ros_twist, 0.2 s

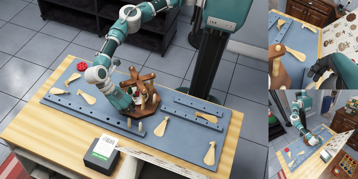R 635 -244 948, -21 4 -98, 24 97 -1, 25, tips 15 27 125, 24 67 125, 6 67 125, -10 40 66, -22 39 59. Base. Camera 1282 65 1948, -58 -25 -78, -40 92 1

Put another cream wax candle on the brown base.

twist: {linear: {x: 0.108, y: 0.020, z: -0.031}, angular: {x: 0.00, y: 0.02, z: -1.15}}
gripper: {position: 0.025}
thumb: {thumb_x: 0.000, thumb_y: 0.000, thumb_z: 0.000}
index: {index_x: 0.000, index_y: 0.000, index_z: 0.000}
middle: {middle_x: 0.000, middle_y: 0.000, middle_z: 0.000}
ring: {ring_x: 0.000, ring_y: 0.000, ring_z: 0.000}
little: {little_x: 0.000, little_y: 0.000, little_z: 0.000}
cmd_vel: {linear: {x: 0.000, y: 0.000}, angular: {z: 0.00}}
